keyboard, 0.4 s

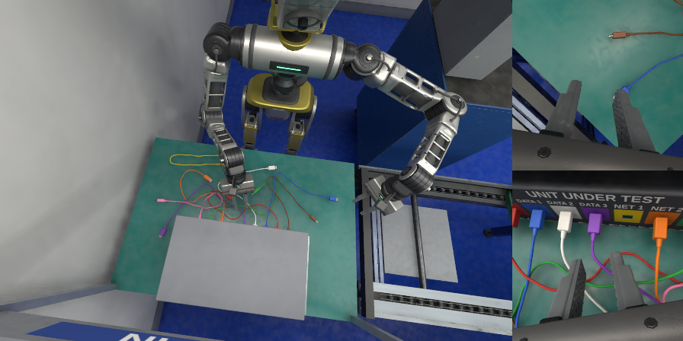R -23 873 185, 11 80 -59, -98 -1 -19, 27. L 384 780 169, -31 94 -15, -45 0 89, 34. Base. Camera 971, 4 94 35, 100 -4 0

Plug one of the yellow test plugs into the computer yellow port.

R> a30 r9 w63 i2 q25 j1
